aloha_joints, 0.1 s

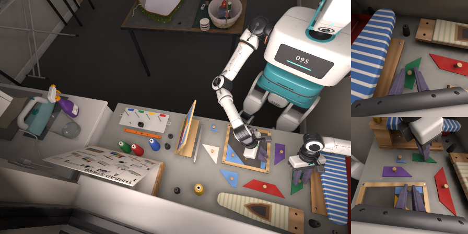R joints 54 6 -59 73 -104 79 -54, 455 114 33, -17 55 -82, 96 29 0, 14. L joints 65 52 -84 118 -135 96 114, 452 292 26, 31 34 -89, 74 -67 0, 30. Torso joints 353. Base. Camera 848 33 1013, -27 -40 -88, -65 75 -14
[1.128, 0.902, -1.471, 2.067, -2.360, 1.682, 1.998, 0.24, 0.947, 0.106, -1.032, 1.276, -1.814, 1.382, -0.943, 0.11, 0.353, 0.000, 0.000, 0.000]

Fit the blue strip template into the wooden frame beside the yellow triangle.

[1.129, 0.902, -1.471, 2.068, -2.360, 1.682, 1.998, 0.06, 0.946, 0.106, -1.032, 1.276, -1.814, 1.381, -0.943, 0.24, 0.353, 0.000, 0.000, 0.000]
